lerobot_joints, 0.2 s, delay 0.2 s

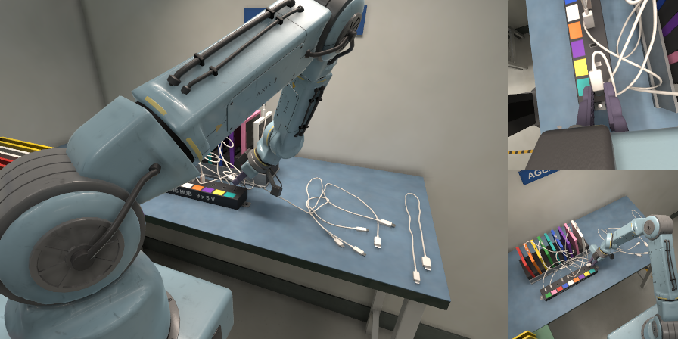R joints 28 60 31 104 20 37 -136, 564 68 876, 0 67 -74, 100 0 0, 15. Torso joints 593. Camera -77 -248 1271, 82 34 -45, 38 -92 0
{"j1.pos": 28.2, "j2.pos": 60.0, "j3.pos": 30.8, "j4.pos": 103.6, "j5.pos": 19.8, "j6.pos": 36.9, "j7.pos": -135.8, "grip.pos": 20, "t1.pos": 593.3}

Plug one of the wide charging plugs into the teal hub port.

{"j1.pos": 28.0, "j2.pos": 61.9, "j3.pos": 30.7, "j4.pos": 102.8, "j5.pos": 20.0, "j6.pos": 35.7, "j7.pos": -135.9, "grip.pos": 0, "t1.pos": 593.3}
